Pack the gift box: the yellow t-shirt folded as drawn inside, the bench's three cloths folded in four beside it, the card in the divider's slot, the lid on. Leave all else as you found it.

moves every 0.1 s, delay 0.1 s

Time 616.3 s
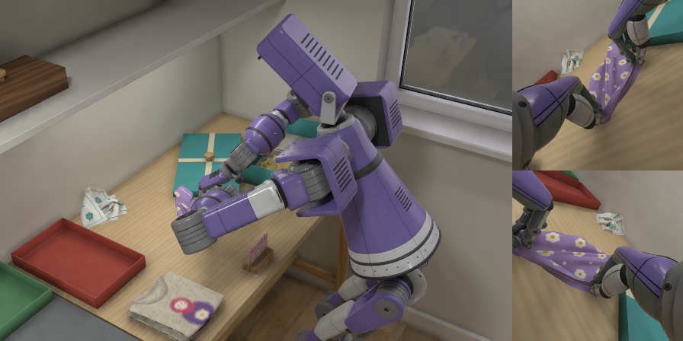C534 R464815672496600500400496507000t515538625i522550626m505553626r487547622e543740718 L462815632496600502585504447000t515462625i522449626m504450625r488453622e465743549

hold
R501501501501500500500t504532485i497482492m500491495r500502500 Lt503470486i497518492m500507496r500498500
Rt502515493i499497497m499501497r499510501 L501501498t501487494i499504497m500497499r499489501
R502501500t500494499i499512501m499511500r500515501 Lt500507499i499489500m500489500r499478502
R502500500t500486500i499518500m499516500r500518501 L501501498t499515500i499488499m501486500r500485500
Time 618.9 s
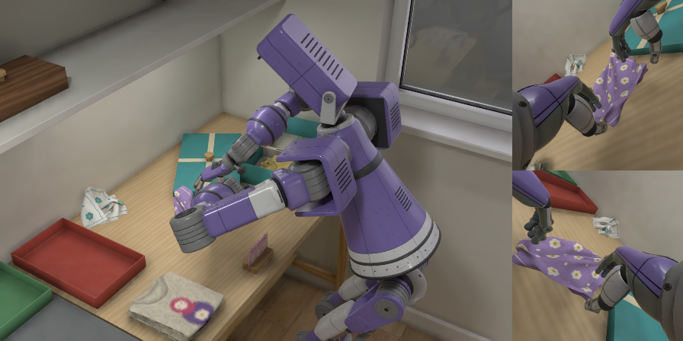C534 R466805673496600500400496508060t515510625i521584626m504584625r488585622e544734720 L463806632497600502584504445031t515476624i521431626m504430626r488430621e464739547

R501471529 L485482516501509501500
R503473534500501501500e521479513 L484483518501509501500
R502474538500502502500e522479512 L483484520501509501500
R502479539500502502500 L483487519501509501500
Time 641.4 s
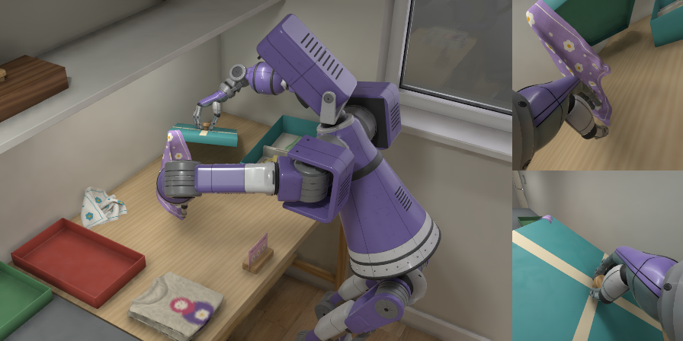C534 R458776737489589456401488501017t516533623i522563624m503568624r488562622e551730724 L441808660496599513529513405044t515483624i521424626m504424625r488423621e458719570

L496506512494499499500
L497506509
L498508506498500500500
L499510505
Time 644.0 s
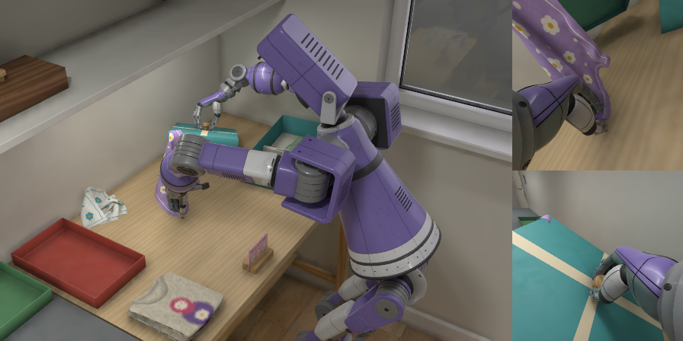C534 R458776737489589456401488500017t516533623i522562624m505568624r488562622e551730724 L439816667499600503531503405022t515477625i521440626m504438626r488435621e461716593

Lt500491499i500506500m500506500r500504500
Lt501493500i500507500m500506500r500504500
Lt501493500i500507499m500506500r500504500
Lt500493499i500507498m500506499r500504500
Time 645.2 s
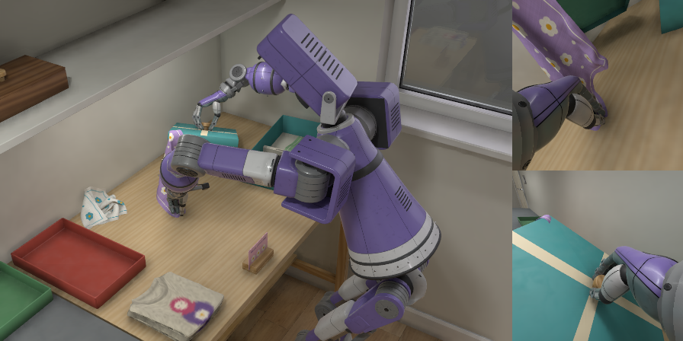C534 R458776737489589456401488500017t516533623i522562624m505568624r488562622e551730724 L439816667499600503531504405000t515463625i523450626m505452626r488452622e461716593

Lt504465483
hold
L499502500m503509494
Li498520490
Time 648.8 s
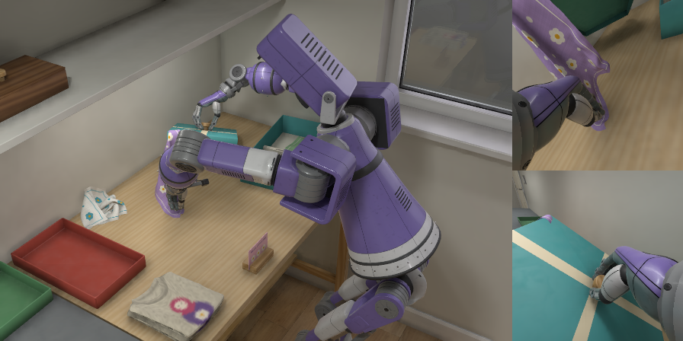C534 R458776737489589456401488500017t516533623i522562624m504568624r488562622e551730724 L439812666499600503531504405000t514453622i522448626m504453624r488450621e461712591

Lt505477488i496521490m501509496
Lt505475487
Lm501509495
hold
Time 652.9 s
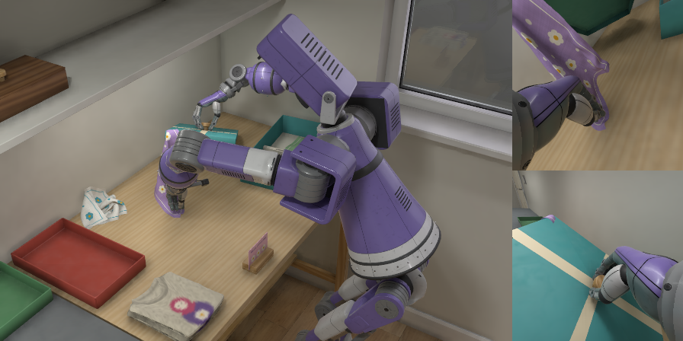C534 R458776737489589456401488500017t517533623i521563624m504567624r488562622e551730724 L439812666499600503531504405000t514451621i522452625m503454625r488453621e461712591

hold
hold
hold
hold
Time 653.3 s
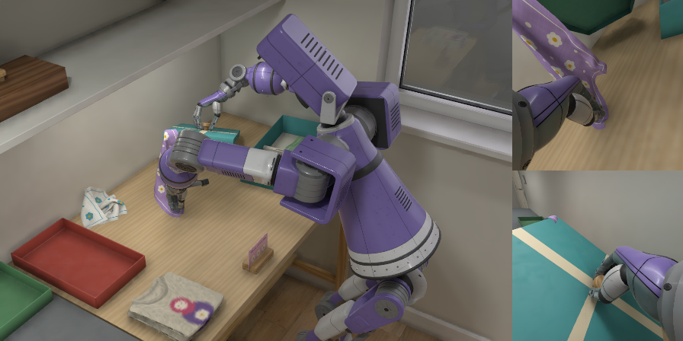C534 R458776737489589456401488500017t518533624i521563624m504567624r488562622e551730724 L439812666499600503531504405000t514451621i522452625m503454625r488453621e461712591

Rt501525490 Lt502503502i499501500m501497500r500496500
Lt501505501i500499500m500496500
Lt502496498i499506498m500501499r500499500
Lt503484492i497517493m501508497r500503500
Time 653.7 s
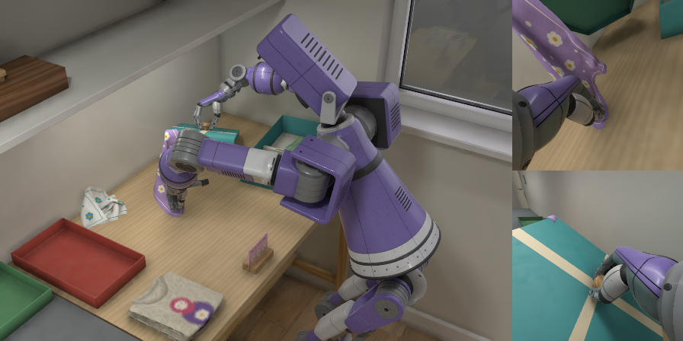C534 R458776737489589456401488500017t517533624i521563624m504567624r488562622e551730724 L439812666499600503531504405000t514452622i523449626m504452624r488450621e461712591

Lt505476488i496522490m502510496
Lr500502500
Lt506477487
hold
Lt501509502i501496501m501496500r500496500
hold
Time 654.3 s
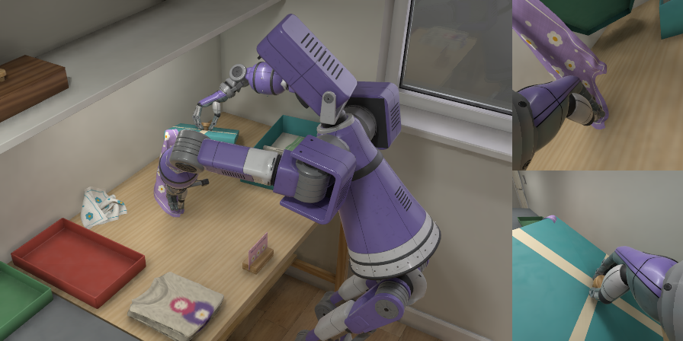C534 R458776737489589456401488500017t517533623i521563624m504567624r488562622e551730724 L439812666499600503531504405000t513450621i521453625m502454625r488453621e461712591

Lt501504500i501499500m501497500
Lt502489494i499514494m501507498r500503500
Rt500525490i499485495m501490496 Lt504478488i497521491m502510496
Lt503478489m502510496r500503500
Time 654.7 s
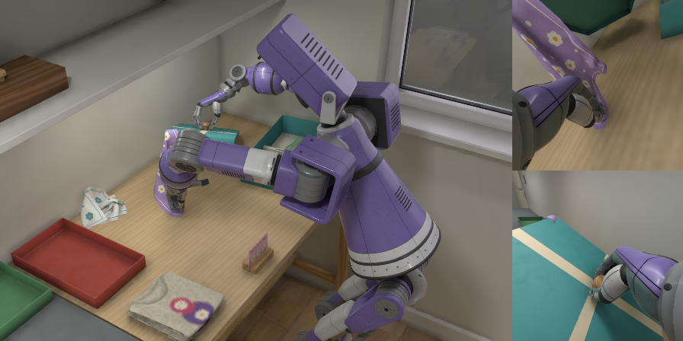C534 R458776737489589456401488500017t517533623i521563624m504567624r488562622e551730724 L439812666499600503531504405000t514451620i525451625m503453624r488450621e461712591

Lt503479489i495513493
Li498517491
Lt504488494i500512495m502505497r500498500
Lt503490495i501508497m502503497r500496500
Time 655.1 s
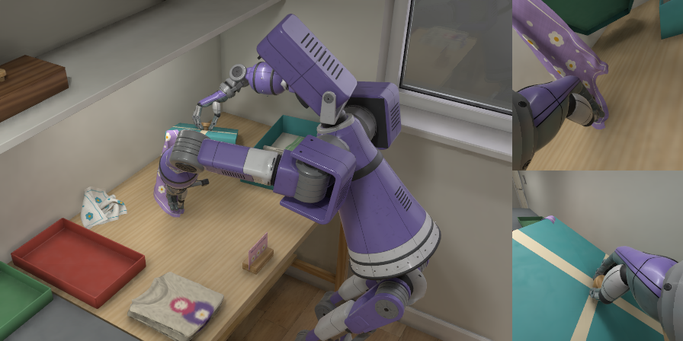C534 R458776737489589456401488500017t516533623i520563624m505567624r488562622e551730724 L439812666499600503531504405000t512448620i520453624m502453626r488453621e461712591

Lt503497498i504504499m502501498
Lt502505501i505500501m502501499
Lt499510502i501496501m500499500
Lt500500499i499505498m500505499r500504500
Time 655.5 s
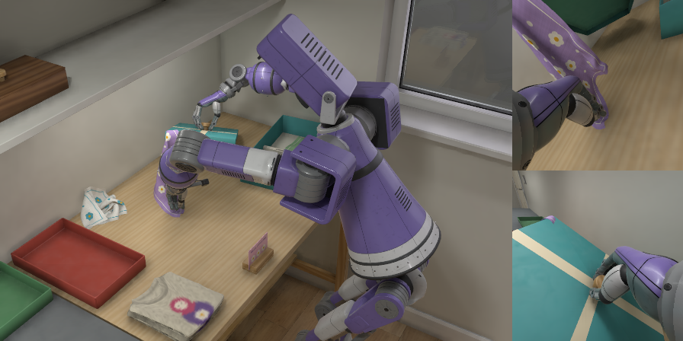C534 R458776737489589456401488501017t516533623i520563624m505567624r488562622e551730724 L439812666499600503531504405000t514448619i524453625m503451625r488450621e461712591

Lt502488494i496513494m501509497
Lt503480489i497516492m502510495
Lt504480490i497514493
Lt504481490i501512494m502505495r500496500
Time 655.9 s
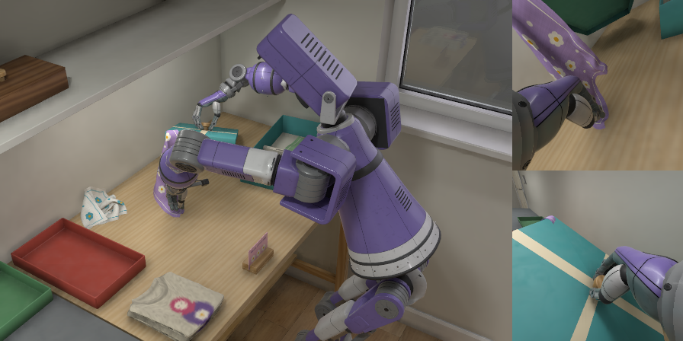C534 R458776737489589456401488500017t516533623i520563624m505567624r488562622e551730724 L439812666499600503531504405000t512449619i520455624m502453626r488453622e461712591

Lt502490495i502507497m500505496e499502495
Lt502496498i502507497m500507497r500501500e497507491
Lt504486493i500514494m502511496e496511488
Lt504482491i496513494m502511495r500503500e496514485
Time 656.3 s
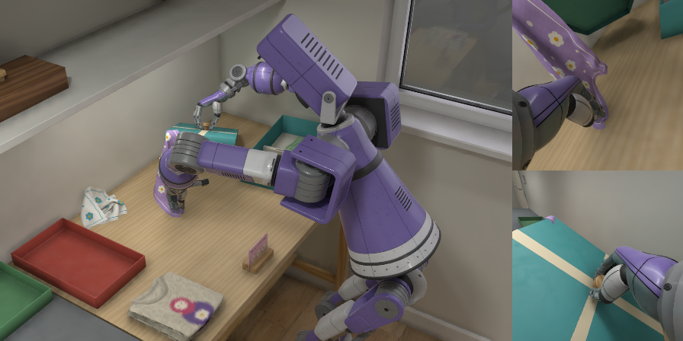C534 R458776737489589456401488501017t516533623i520563624m505567624r488562622e551730724 L439812666499600503531504405000t514447618i524456624m503452625r488450622e460713590

Lt504482490i497513493e496517482
Lt505482490i499516492e496523481
Lm500512493e497527479
L500499500t504482491i498516492e499528480
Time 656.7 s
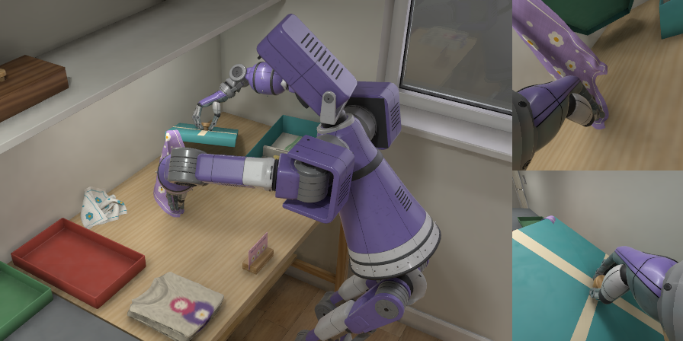C534 R458776737489589456401488500017t516533623i520563624m505567624r488562622e551730724 L439812666499600503531503405000t514447619i520455624m505451627r488453622e459720583

Le501530481
Lt502497499i500504499m500503497r500496500e503531483
Lt500505501i501499500m500500498e505529487
Lt500508502i501497501m500499499
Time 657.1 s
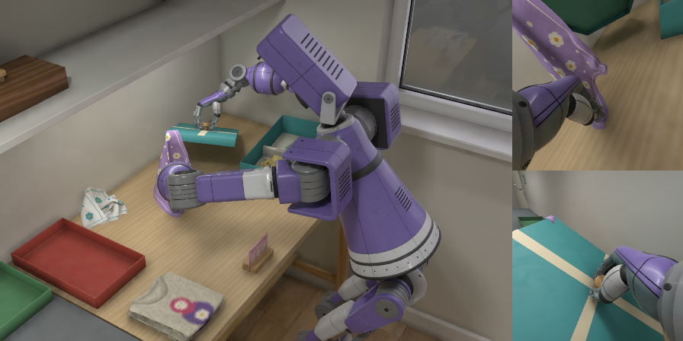C534 R458776737489589456401488501017t516533623i520563624m505567624r488562622e551730725 L439812666499600503531503405000t514446619i522454624m504451626r488452621e459732575

Lt501493496i499509496m501509496r500503500
Lt503483491i498515493m501513495
Li496514493
Lt503483491m500511494
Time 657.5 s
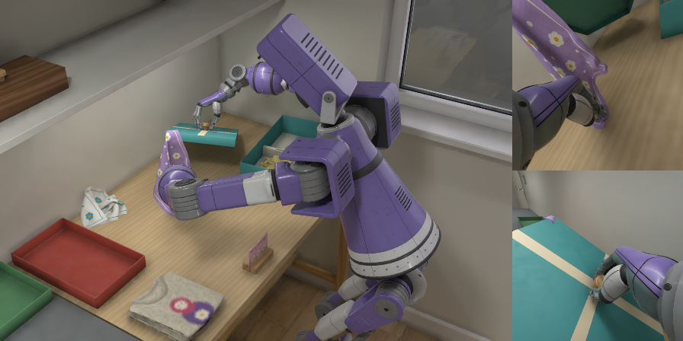C534 R458776737489589456401488501017t516533623i520563624m505567624r488562622e551729724 L439812666499600503531504405000t515446619i524456623m505452626r487452622e460736573

Rt500525490m500490496 Lt502482490i497517492
Lt501490495i499510496m498504497r500498500
Lt500498498i500504498m498500498r500496500
Lt499504501i499500500m498499500
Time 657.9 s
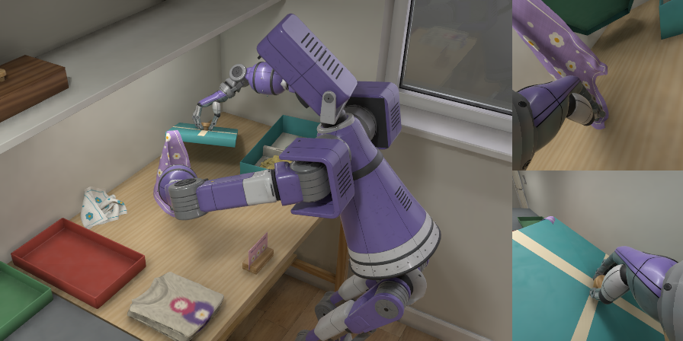C534 R458776737489589456401488500017t515533623i520563624m504567624r488562622e551729724 L439812666499600503531504405000t515446619i523454624m505453626r488453621e460736573

Lt498508503i498496501m499498500
R500500501501500500500 Lt499511504i501496501m499496501r500497501
R501500502502500500500 L500499499t498521505i501487503m499487503r499488502
R501501503504501500500 L500497499500499500500t498532505i503474504m498474504r500477501
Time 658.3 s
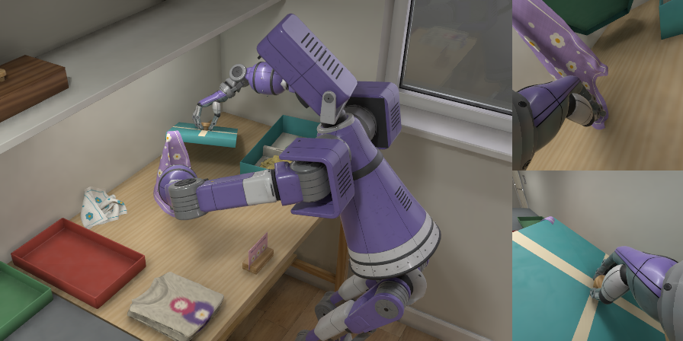C534 R458776737489589457401488500017t515533623i520563624m504568624r488562622e551729724 L439812666499600503531504405000t514447619i523452625m503452625r488449622e460736573

R502502504505502500500 L500496499500498500500t498538505i503471503m499474503r500476500
R502503504506502499500 L500496500500498500500t500527501i501475500m501481499r501486499
R502504505507502499500 L500496499500498500500i499487499m500490498
R501504506507502499500 L500496499t501504500i498493498m501495498r500496499
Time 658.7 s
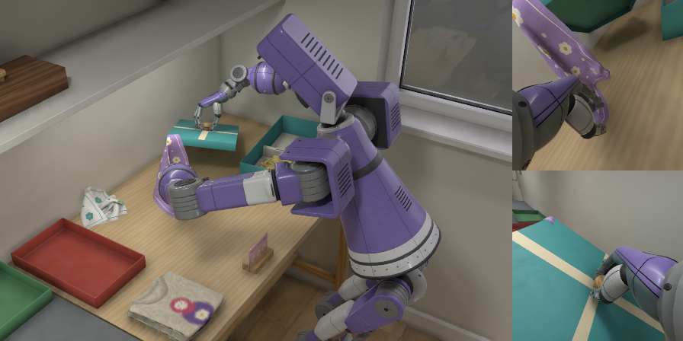C534 R459778739489592463401489502017t515533623i520563624m504568624r488562622e553729726 L439810666499600503533504406042t512482624i526426628m502425628r487424622e460736573

R502504506507503499500 L500496499500498500500t502501501i498498499m501498499
R502504506507503498500 L500495499500498500500i498500498
R502504505507502498500e505492502 L500495499500498500500
R502504505507502499500 L500495499500498500500i499500499
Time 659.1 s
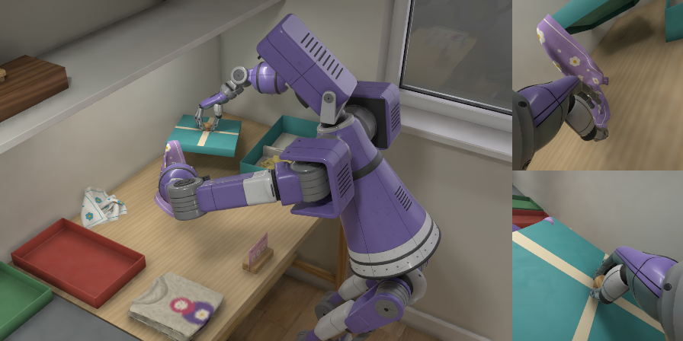C534 R459779741489595472401490504017t515533623i520563624m504568624r488562622e555728727 L439809666499600503535504406051t513486624i523420627m503420626r487421622e460735572

R502504506507503499500 L500496499i499500500
R502504506507503499500 L500495500500499500500t501500500m501500499
R502504505507502499500 L500496500500498500500
R502503504506502499500 L500496500
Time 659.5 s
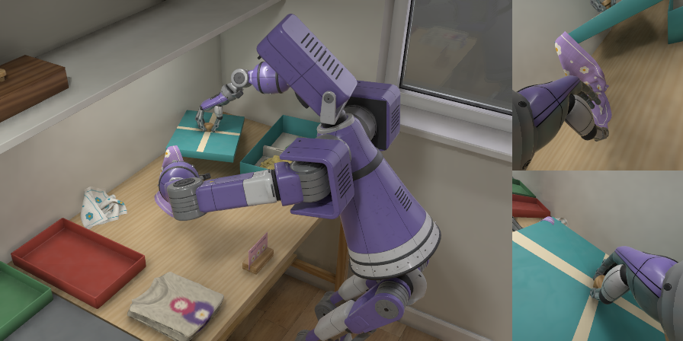C534 R460782744491598483401492507017t515533623i520563624m504568624r488562622e557725727 L439807665499600503537504407051t514486624i522420626m503420626r487420621e459735571

R501502503505501499500 L500497499500499500500
R500501502503501499500
R500500500
hold
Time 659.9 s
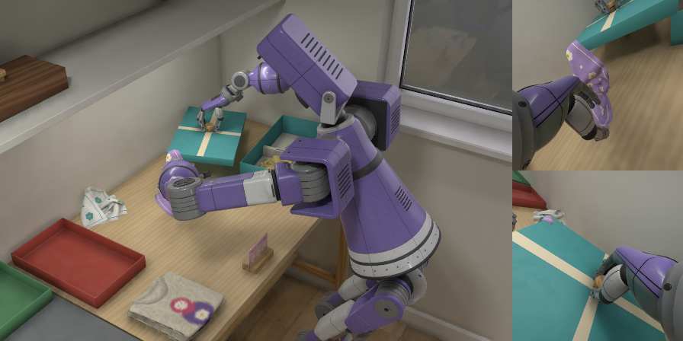C534 R460783746492599490401493509017t515533623i520563624m504568624r488562622e557724728 L439806665498600503539504408051t515486624i522420626m504420625r487420621e459734571

hold
hold
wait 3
L500500500500496500500
L500500500500493500500
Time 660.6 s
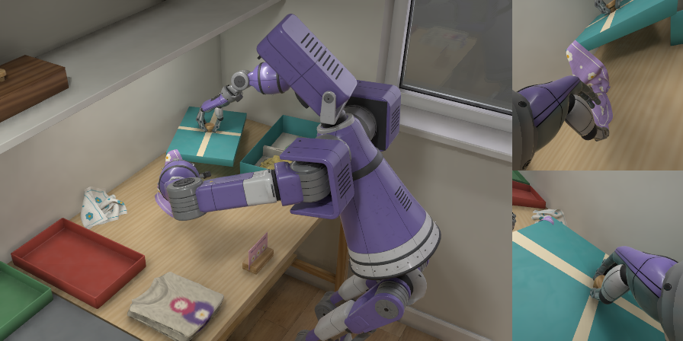C534 R460783746492599490401493509017t515533623i520563624m504568624r488562622e557724728 L439806665498600503539504408051t515486624i522420626m504420625r487420621e459734571

L500500502500489500500
L498501503500485500500
L497501504500483500500
L497501505500483500500
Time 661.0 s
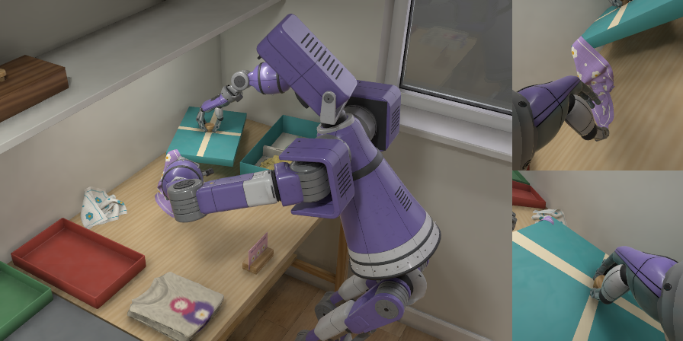C534 R460783746492599490401493509017t515533623i520563624m504568624r488562622e557724728 L439806666498600503550504413051t515486624i522420626m504420625r487420621e460736572

L496502507500484500500
L495504507500484500500
L494504509500483500500
L494505509500484500500
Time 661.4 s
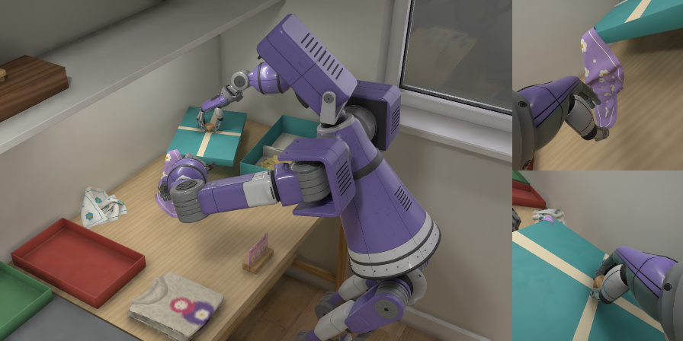C534 R460783746492599490401493509017t515533623i520563624m504568624r488562622e557724728 L437807668498600503571503430051t515486624i522420626m504420625r487420621e461740576

L493506510500484501500
L493509510500485501500e506505523
L495518510500490500500
L496525509
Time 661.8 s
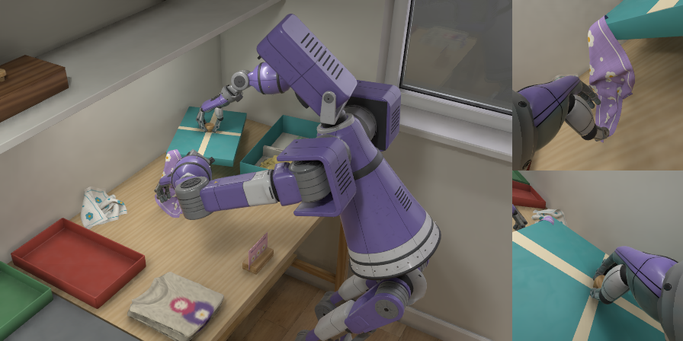C534 R460783746492599490401493509017t515533623i520563624m504568624r488562622e557724728 L434809672497600502584503446051t515486624i522420626m504420625r487420621e463743585

L498521505
L499507502500500501500
L500501500
hold
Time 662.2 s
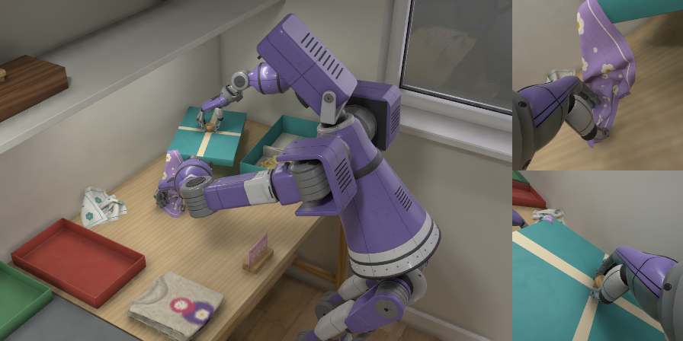C534 R460783746492599490401493509017t515533623i520563624m504568624r488562622e557724728 L433816675497600502587503452052t514487624i522420626m504420625r487420621e466747590

Lt501499500
Lt501498501
hold
Lt501497500i499503499m500503500r500503500
Lt501495500i499506499m500505500r500505500
Lr500505500
Lt500495500i500504500m500505500r500505500
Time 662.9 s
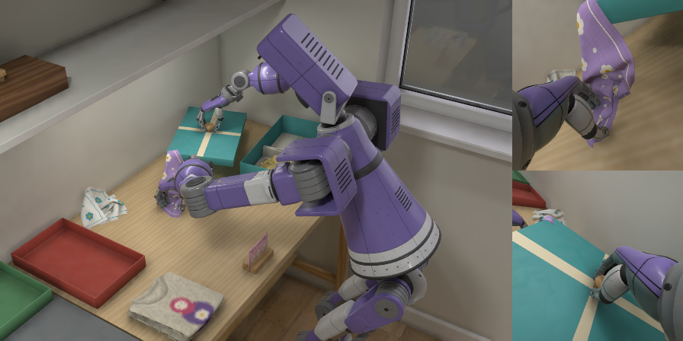C534 R461783746492599490401493509017t515533623i520563624m504568624r488562622e557724728 L433816675497600502587503452046t515485624i521424625m504424625r487424622e466747590

Lt500495500i500504500m500505500r500505500
Li500504500m500505500r500505500
Lt501495500i500504500m500505500r500505500
Lt501495500i500504500m500505500r500505500
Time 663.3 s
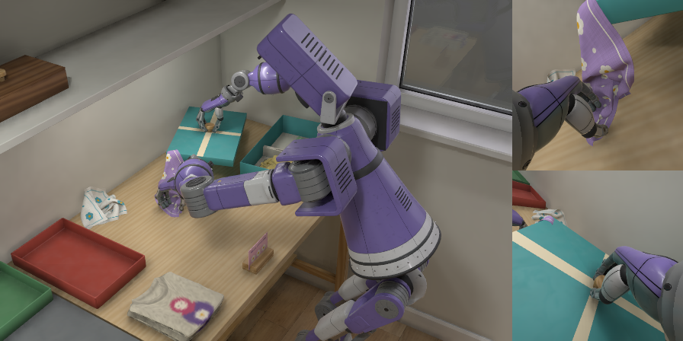C534 R461783746492599490401493509017t515533623i520563624m504568624r488562622e557724728 L433816675497600502587503452037t514481625i521429625m504430625r487430622e466747590

Lt500495500i500504500m500505500r500505500
Lt500495500i500504500m500505500r500505500
Lt500494500i500504500m500505500r500505500
Lt500494500i500504500m500505500r500505500
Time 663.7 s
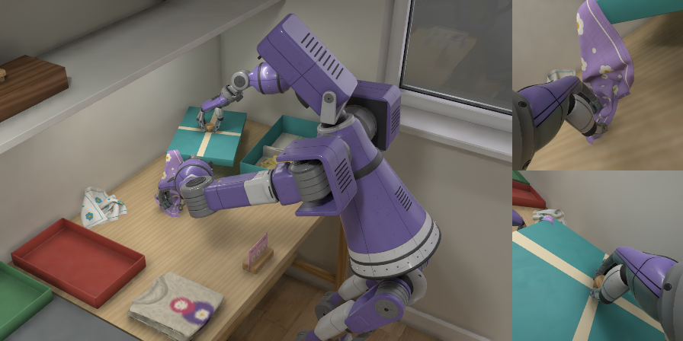C534 R461783746492599490401493509017t515533623i520563624m504568624r488562622e557724728 L433816675497600502587503452027t515477625i521434625m504436625r487436622e466747590

Lt500494500i500504500m500505500r500505500
Lt500494500i500504500m500505500r500505500
Lt501494500i500504500m500505500r500505500
Lt501494499i500504500m500505500r500505500
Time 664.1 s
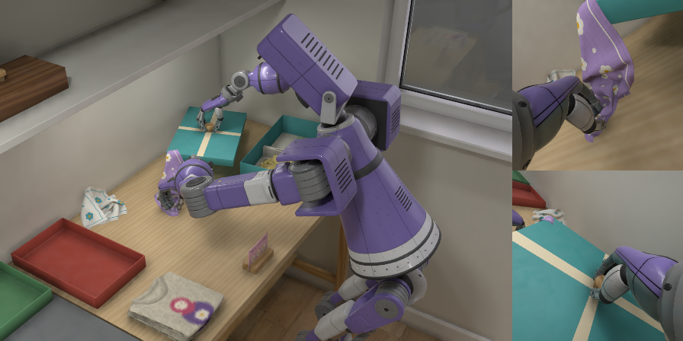C534 R461783746492599490401493509017t515533623i520563624m504568624r488562622e557724728 L433816675497600502587503452015t514470625i521439625m504442625r487442622e466747590

Lt501493499i500504500m500505500r500505500
Lt500494500i500504500m500505500r500505500
Li500504500m500505500r500505500
Lt500496500i500505500m500505500r500505500
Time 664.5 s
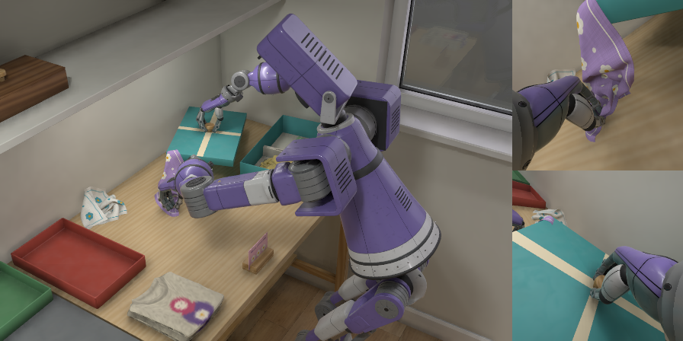C534 R460783746492599490401493509017t515533623i520563624m504568624r488562622e557724728 L433816675497600502587503452003t515464625i521444625m504448626r487449622e466747590

Lt500494500i500505500m500505500
Lt500493500i500505500
Lt500495500i500506499m500503499
Lt501490497m500504498
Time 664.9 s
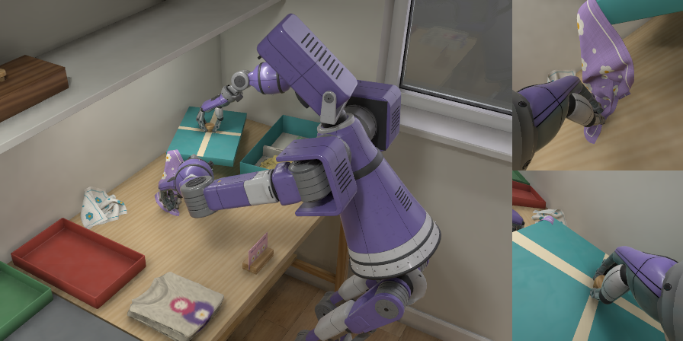C534 R461783746492599490401493509017t515533623i520563624m504568624r488562622e557724728 L433816675497600502587504452000t515463626i521447626m504451627r487453622e466747590

Lt502477491i499512495m501508496
Lt504465484i498518492m501511494
Lt504462481i498520490m501512493
hold
Lm502509494
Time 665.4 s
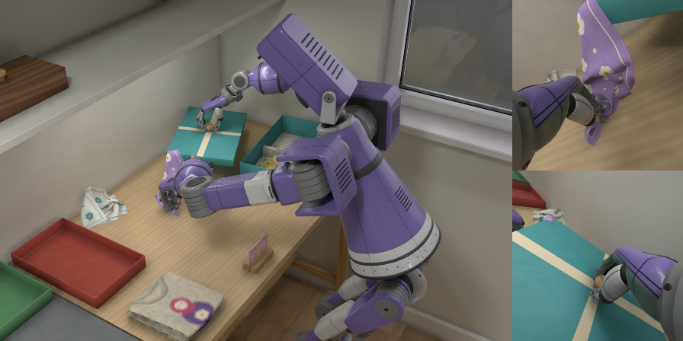C534 R460783746492599490401493509017t515533623i520563624m504568624r488562622e557724728 L433816675497600502587504452000t516460625i522449626m503454625r487453622e466747590

L500502500
Lt504465482
hold
hold
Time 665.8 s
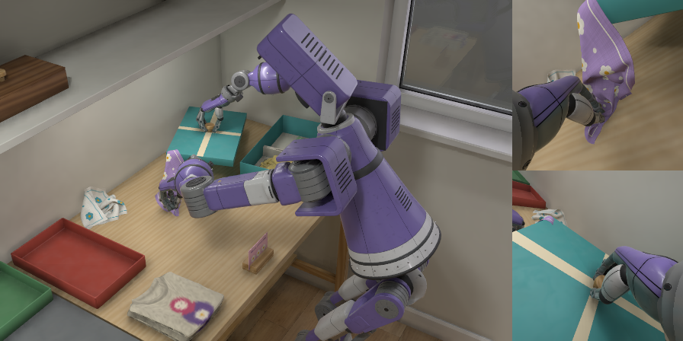C534 R461783746492599490401493509017t515533623i520563624m504568624r488562622e557724728 L433816675497600502587504452000t515460625i521448626m503456624r487453622e466747590

hold
L499502500
hold
Lm502506497
hold
hold
hold
L499502500
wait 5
R501512501502501498500 L494486492500502500500
